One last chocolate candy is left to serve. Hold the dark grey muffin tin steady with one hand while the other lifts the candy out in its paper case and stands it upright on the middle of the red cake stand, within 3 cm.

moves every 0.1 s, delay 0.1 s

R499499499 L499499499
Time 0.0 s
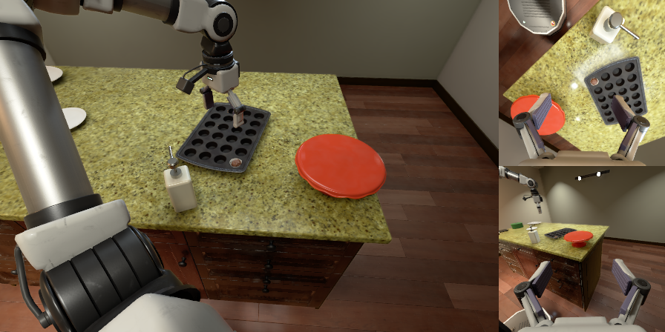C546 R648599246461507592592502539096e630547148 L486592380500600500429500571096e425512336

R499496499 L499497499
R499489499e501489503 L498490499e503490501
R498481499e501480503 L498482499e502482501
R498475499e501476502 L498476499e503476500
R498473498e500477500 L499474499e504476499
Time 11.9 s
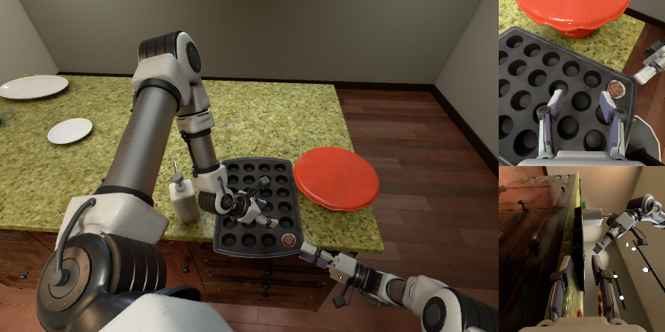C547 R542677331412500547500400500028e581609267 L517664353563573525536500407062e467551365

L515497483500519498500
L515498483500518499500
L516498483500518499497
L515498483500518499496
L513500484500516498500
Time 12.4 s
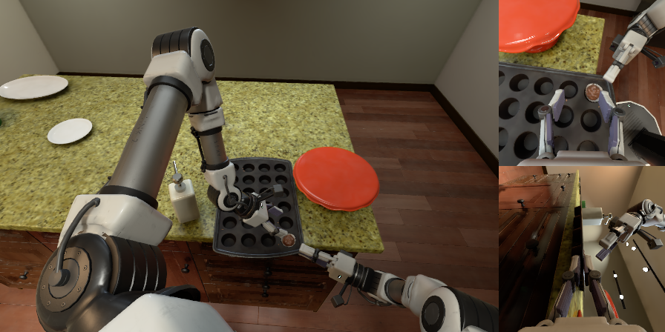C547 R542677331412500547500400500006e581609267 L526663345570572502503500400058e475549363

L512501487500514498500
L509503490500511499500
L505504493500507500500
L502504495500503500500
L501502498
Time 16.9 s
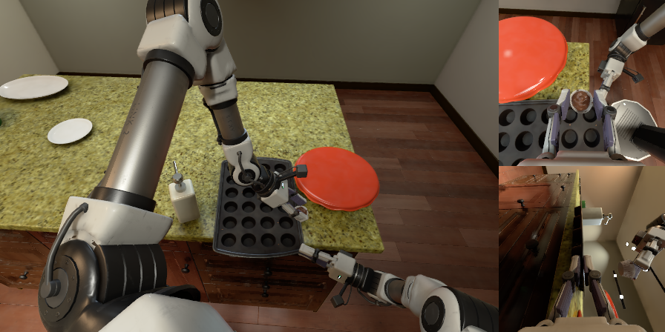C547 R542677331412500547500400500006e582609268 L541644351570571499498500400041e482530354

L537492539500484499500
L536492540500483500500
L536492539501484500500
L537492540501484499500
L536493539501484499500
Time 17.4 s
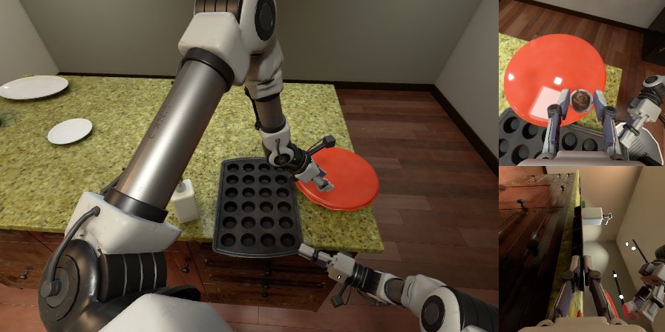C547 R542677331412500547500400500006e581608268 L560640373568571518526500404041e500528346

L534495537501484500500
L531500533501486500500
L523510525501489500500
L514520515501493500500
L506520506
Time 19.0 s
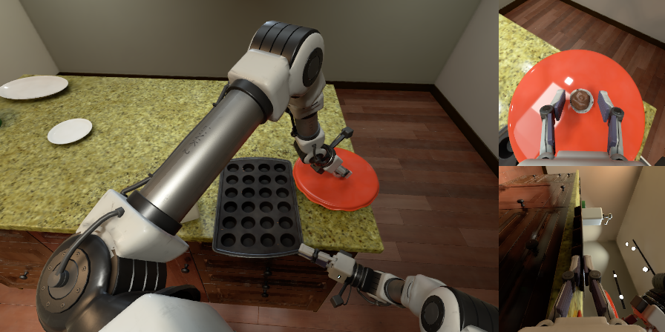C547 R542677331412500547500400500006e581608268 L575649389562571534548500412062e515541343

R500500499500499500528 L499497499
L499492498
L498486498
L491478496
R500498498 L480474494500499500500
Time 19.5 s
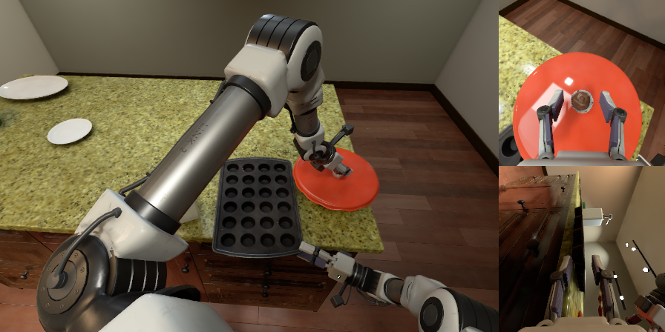C547 R542678331411500546500400500034e580609267 L573644388562571534547500412062e512536342

R504498495 L464482492500498500500
R510498492500501499503 L451495490500498500500
R520497488 L445502489500498500500
R529496484500500500530 L445504489500497500500
R536489480 L446506489500497500500
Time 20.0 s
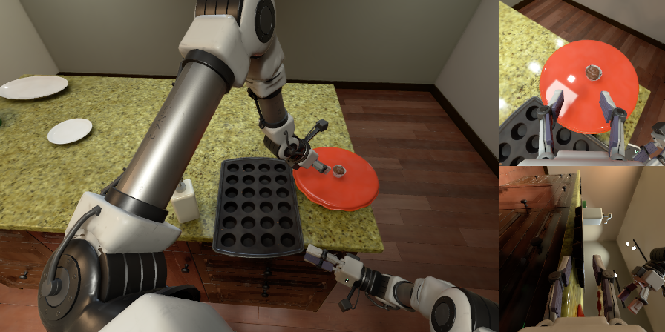C547 R550677327412500547499400500048e587607266 L549641384561570536551500414062e492528350

R539482478500499500540 L447508489500497500503
R536479479 L448514489500496500500
R530481482501499500521 L449521489500494500503
R520486487 L453529491500493501500
R513491492500500501500 L457534492500492501500
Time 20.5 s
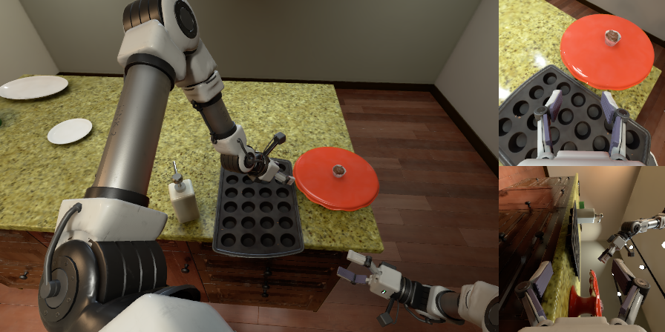C547 R567668318412501547499400500096e598597263 L523650380559570541558500419067e462539361

R506495496 L464535493500492500500
R502498498 L470533493500493500503
L479526495501495500500
L487518496501497501500
L495509497500498501500
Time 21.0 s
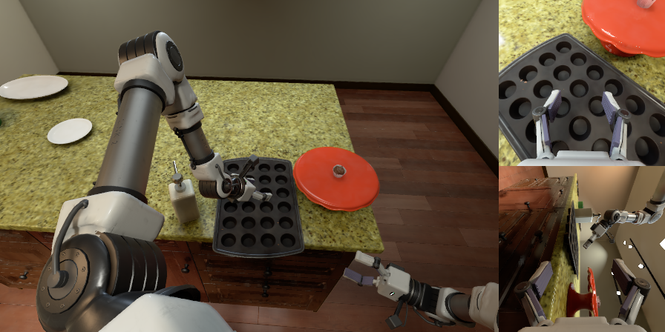C547 R569667317412500547500400500096e600596262 L509665377554569548566500425070e457554365

L499504498
hold
hold
hold
L499504499500498500500
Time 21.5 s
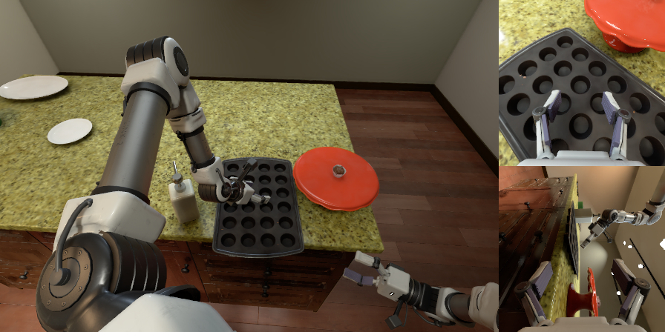C547 R569667317412500547500400500096e599596262 L509667377553570548567500426070e458555366

L500510500500496500500
L501517500500496500500
L501521498500498500488
L500519498
L499513498
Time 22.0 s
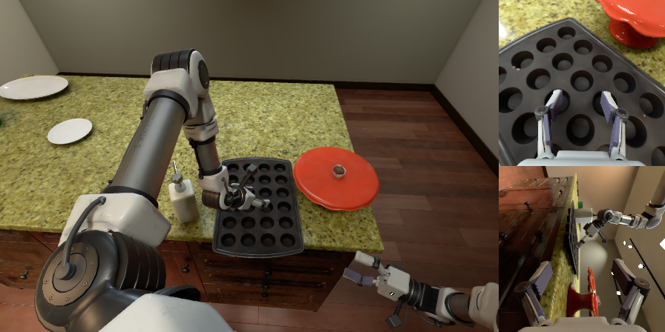C547 R568667317412500547500400500096e599596262 L509676377551570550570500429058e469562367

L499506502500500501500
L500501505499501502500
L501499513497502504500
L502500523495503506500
L504501535493503507500
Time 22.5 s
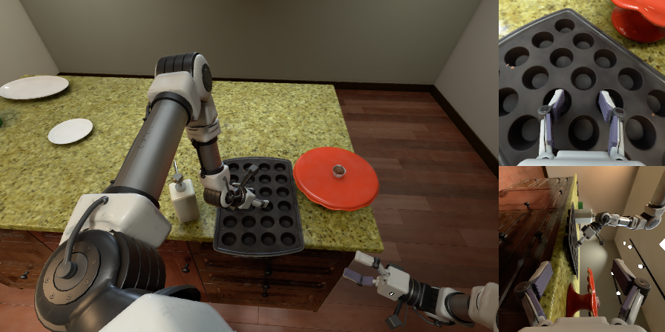C546 R569667318412500547500400500096e600596264 L509677383550574545567500426062e468560368

L506502546493503508500
L507504554495502508500
R501502504 L508505557498501506500
L500503504500500500500
hold
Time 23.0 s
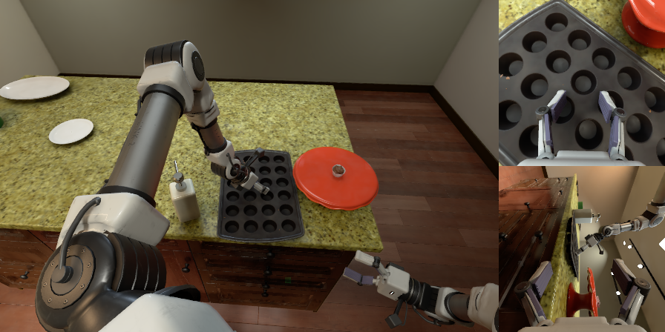C546 R569668318412500547500400500096e599597264 L510676393548581533562496421059e465556367

L499504501501499501504
hold
hold
L500501500
L499500500
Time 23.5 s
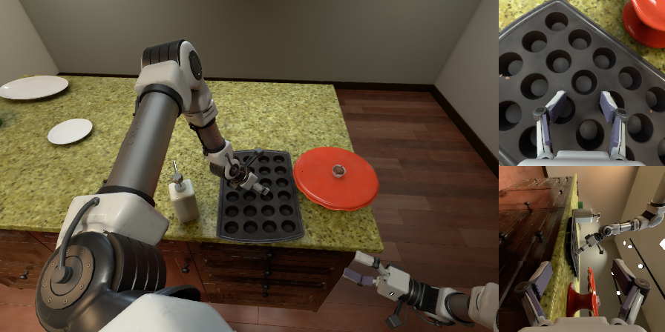C546 R569667318412500547500400500096e599596263 L510676393547581534562496422064e465556367

L499499499
hold
R500499499 L500499500501500501490
L501500507501500502490
L502501515501499502490
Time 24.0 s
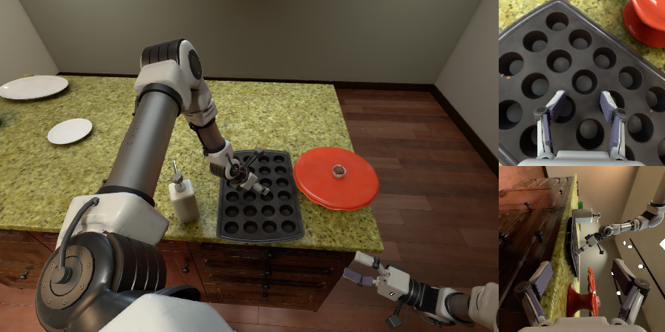C546 R569667318412500547500400500096e599596263 L510676393546582534562498422059e465555367

L504505526501498503497
L505508535502498503500
L506508546502500502500
L505508556502501501500
L503509562503500501500
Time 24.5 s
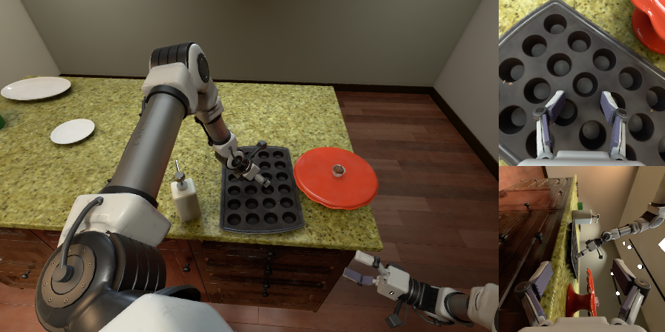C546 R569667319412500547500400499096e600597266 L512675406545583532560498420061e469557370

L500505505500500500500
R499501502
L499505502501499501500
L499505503
R499499499
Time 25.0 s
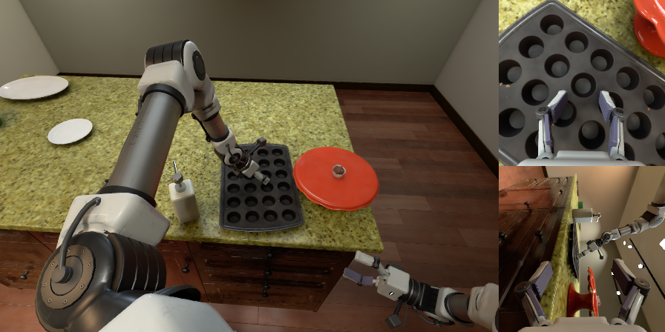C546 R569668318412500547500400500096e599597264 L511675404546584530560496420060e467556367

L499504503501499501506
hold
L499503502
L499502501
L499501500
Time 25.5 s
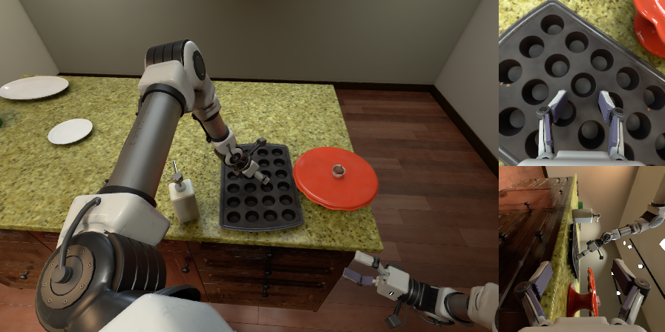C546 R568668318412500547500400500096e599597263 L511675404545584531560497420059e466556367

R499499499
L499500499
L500499499
hold
L500501503501500500500
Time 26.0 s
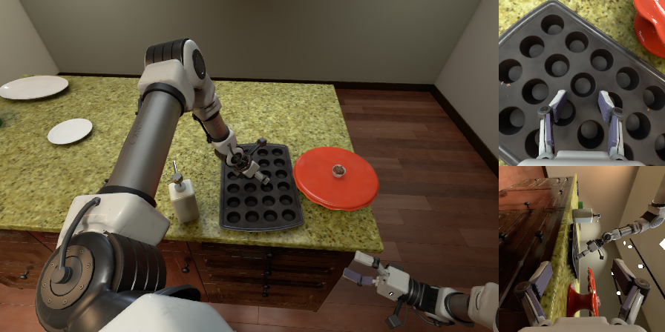C547 R568667317412500547500400500096e599596263 L511674403545584531560497420058e467555366

L500503510
L501507518502499501500
L502510526504498501505
L501512538504499500500
L500512553504500500490
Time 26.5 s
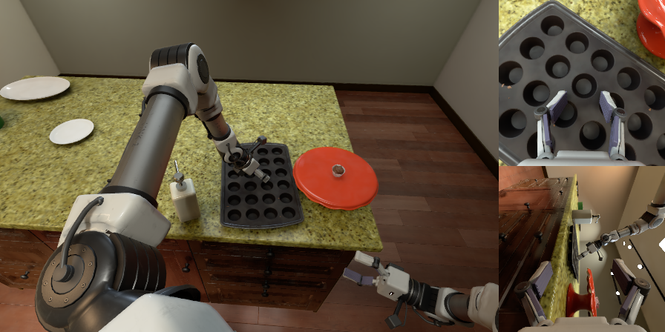C546 R569667319412500547500400499096e600597266 L512675411546583531559497419063e469559370

L496512562504500501492
L500506505500500500500
hold
L500506503
L500505503502499501494
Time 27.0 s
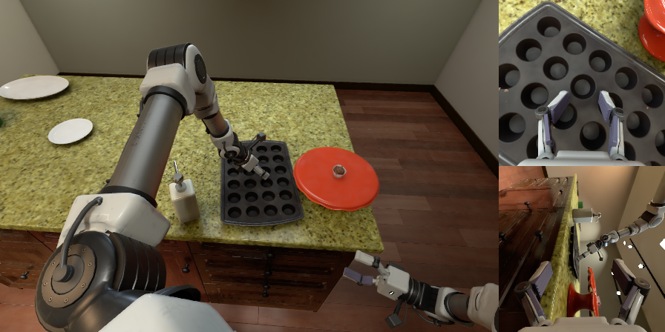C546 R569668318412500547500400500096e600597263 L512674409547584528558494419059e467557367

hold
L500505503
L500504503
L500503502
hold
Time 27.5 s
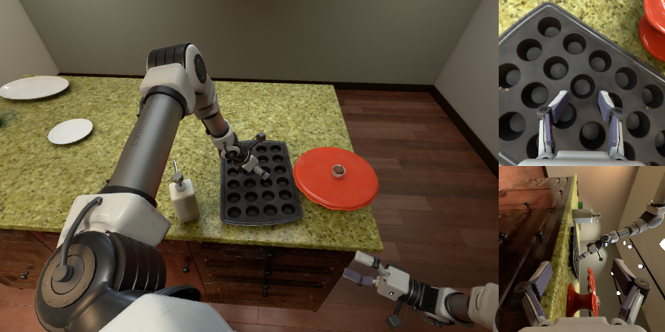C546 R569668318412500547500400500096e599597263 L511674409547584529558495419058e467557367

L500501501
hold
L500500500
L499499500
L499494499
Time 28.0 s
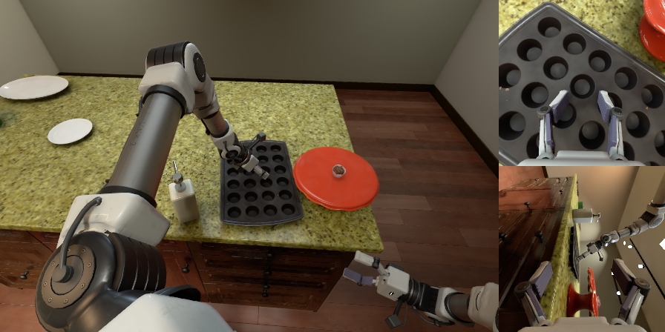C547 R568668318412500547500400500096e599596263 L511674409546584529559496419056e466556366

L500488497501501501496
L502483492501505502500
L505483486500509503500
L507489480499513504500
L508495477499516505497
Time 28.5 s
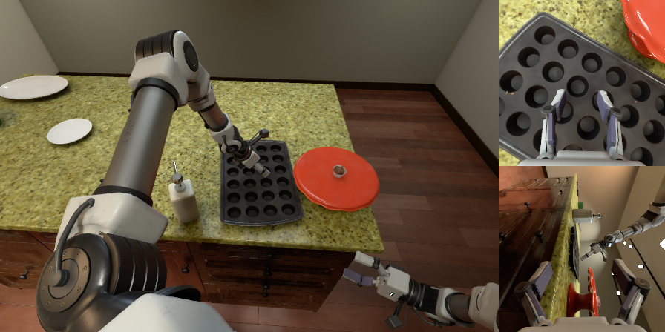C547 R569667317412500547500400500096e600596262 L513668405546586524549498413054e464550365

L507499476499517506500
L506500476499517506497
L506499477499517506500
L505499478500516506500
L503500480500514506500
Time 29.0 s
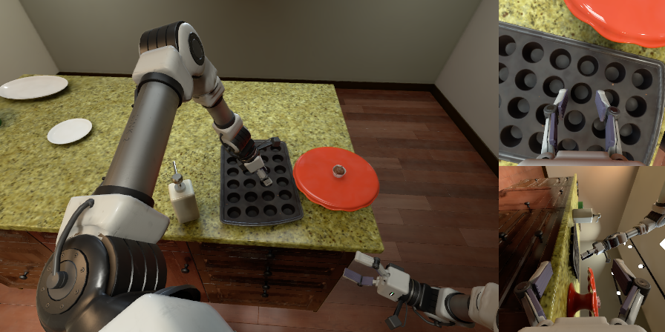C547 R568668317412500547500400500096e599596262 L516667394541591509520501402048e468547363

L503500484500511505497
L502501488499509503500
L501502492499505502500
L500502496500502501500
L500501498500501500500
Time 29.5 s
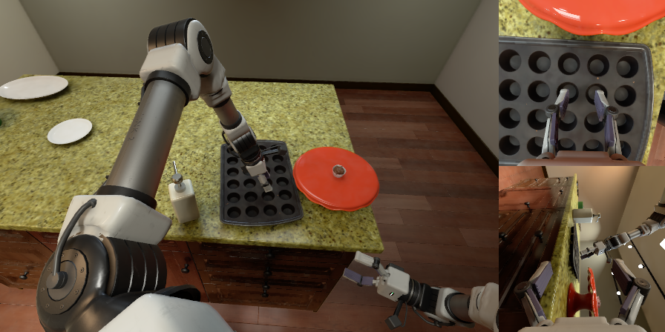C547 R568668317412500547500400500096e599596262 L517668389537593504507501400045e472546363

hold
hold
L500503498
L500508498500501500500
L500514499
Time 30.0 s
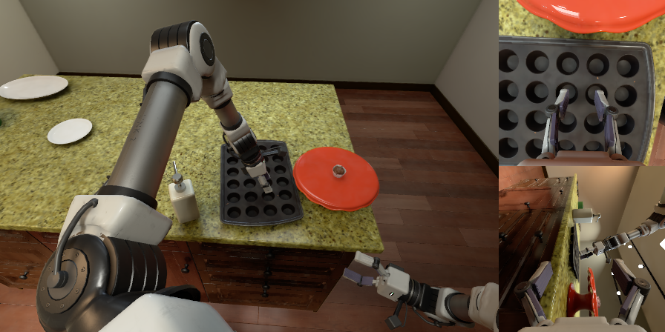C547 R568668317412500547500400500096e599596262 L517670389537593503506501400045e473548363

L500517499501500500488
L500515499501500500500
L500510499
L499505502500501500500
L498501506500502500500
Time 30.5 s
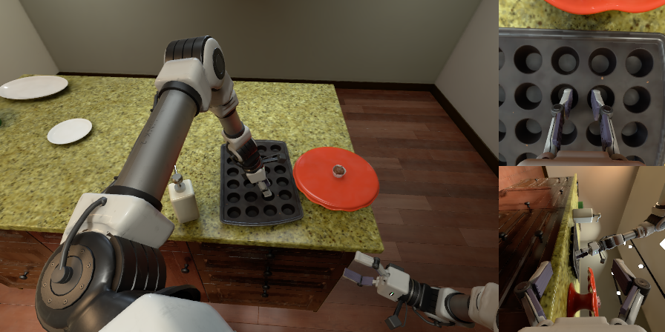C547 R568668317412500547500400500096e599596262 L517677390537593503505501400034e476554364

L497499514500503500500
L496499522501504500500
L495500527
L494500528
L492500529
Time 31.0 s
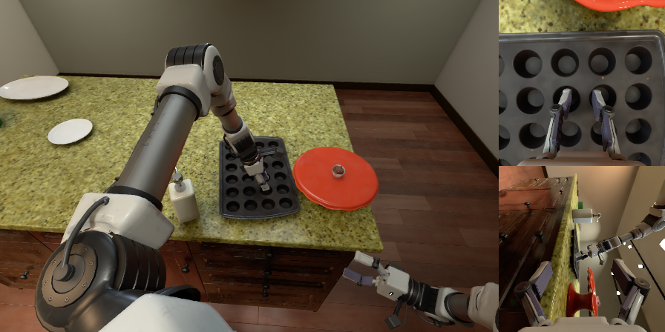C546 R568668318412500547500400500096e599596263 L515677400538593500500500400036e475558366

L490501529
L489501528
L486501527502499501507
L483501526502500501500
L482501524502501500500
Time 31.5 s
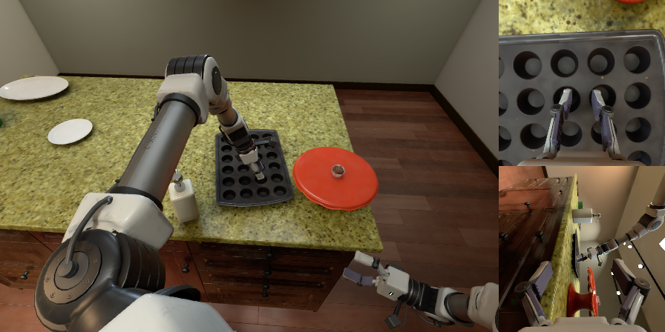C546 R568668318412500547500400500096e599596263 L510677412537593499500499400037e473564367

L479501523502502500500
L478501521502502501500
R499499499 L478501519502503501500
L477501518502504501500
L475501517502504501500
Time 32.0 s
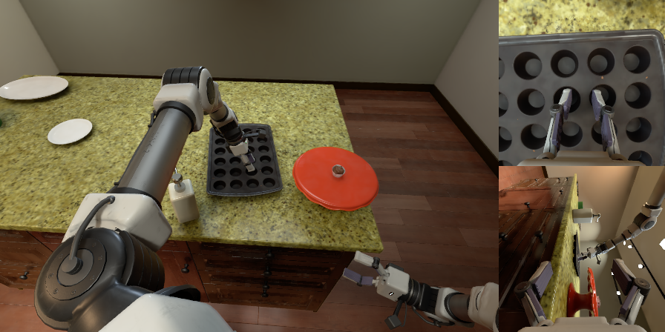C546 R568668318412500547500400500096e599596263 L501676422538593498495500400035e469570368

L474501516502505501500
L473501515501506501500
L473501514501506500500
L473501513501506500500
L474501512502506501500
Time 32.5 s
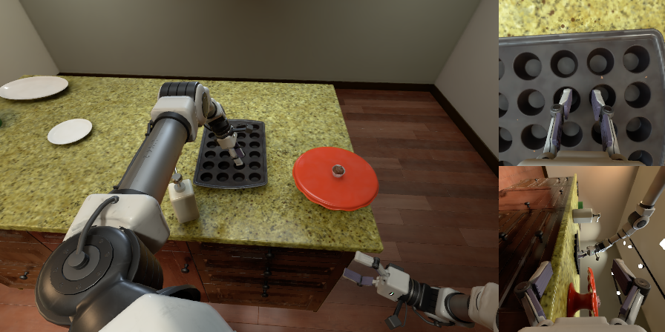C546 R568668317412500547500400500096e599596263 L490676429538592494486500401034e464579368

L479501509502505502500
L483500506502503501510
L489499503501502501507
L493498500
L496494499
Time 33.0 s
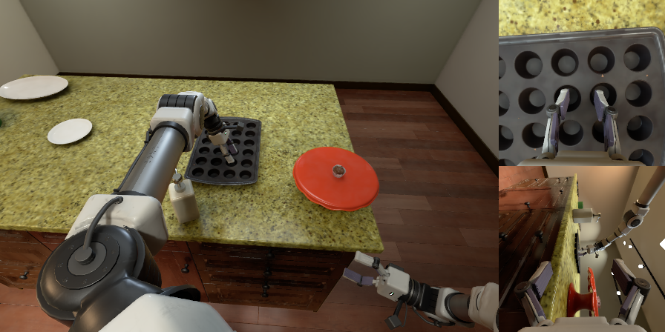C547 R568668317412500547500400500096e599596262 L484676431537593493481501402042e463584367

L497488499501500500504
L497478498500500500500
R500499498 L495470498500500500527
L485466499
L475466501500500501532
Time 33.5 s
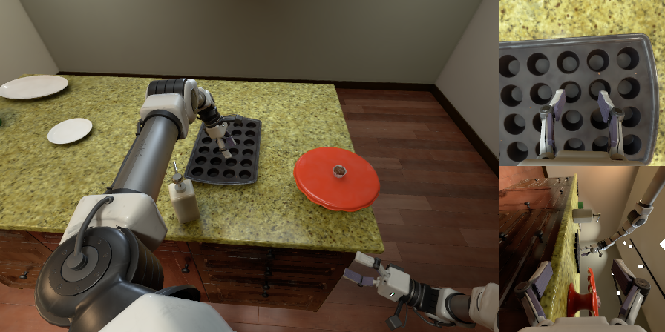C547 R569668317412500547500400500096e599596262 L481665432537593494481501402070e458572368

L471471502
L473478502500500500516
L481485501
L489490500
hold
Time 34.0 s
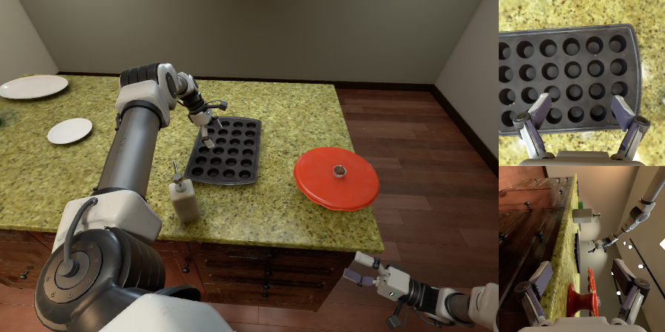C547 R569668317412500547500400500096e600596262 L470655434537593494481501402096e450567367

L499497497
hold
hold
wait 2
R500499498 L500498497
L500497496
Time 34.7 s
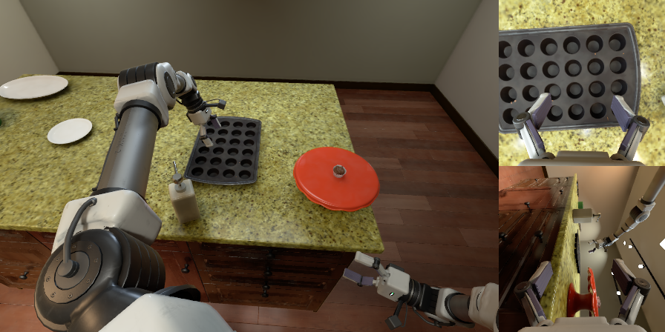C547 R569668317412500547500400500096e600596262 L469655434537593494481501402096e449567367

hold
hold
hold
hold
hold
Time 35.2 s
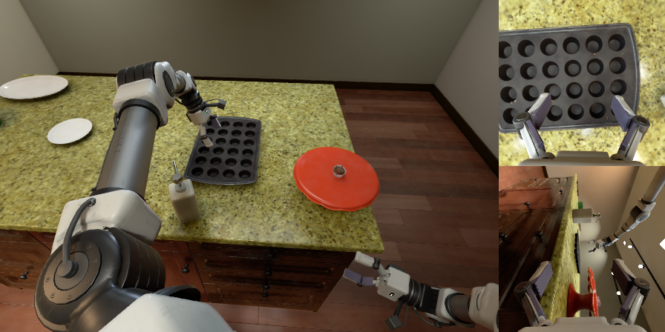C547 R569668317412500547500400500096e600596262 L469655434537593494481501402096e449567367

hold
hold
hold
hold
hold
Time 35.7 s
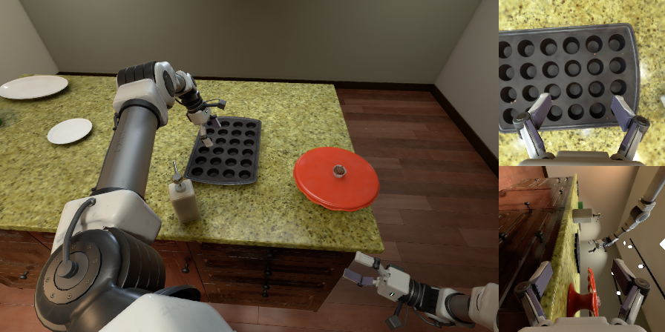C547 R569668317412500547500400500096e600596262 L469655434537593494481501402096e449567367

done
